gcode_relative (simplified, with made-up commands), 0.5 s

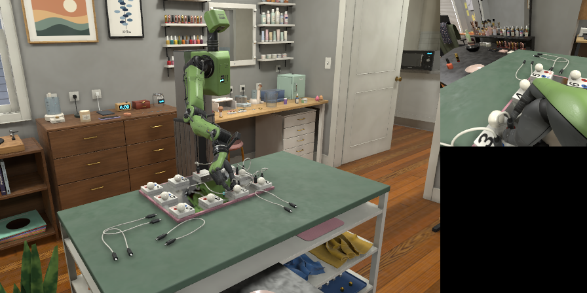R 629 -596 885, 58 1 -82, 2 -100 0, 10, tips 16 29 124, 15 64 125, 7 44 66, -10 41 59. Base. Camera 1378 -1556 1415, -61 74 -29, 77 63 -2

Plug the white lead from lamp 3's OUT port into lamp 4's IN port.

G91 G1 X-5.7 Y-0.5 Z13.1 A-0.9 B0.0 C-0.5 S11.9
M100 (index) 0.1 1.0 0.1
M100 (middle) -0.9 -1.1 2.3
M100 (ring) -0.2 0.1 4.1
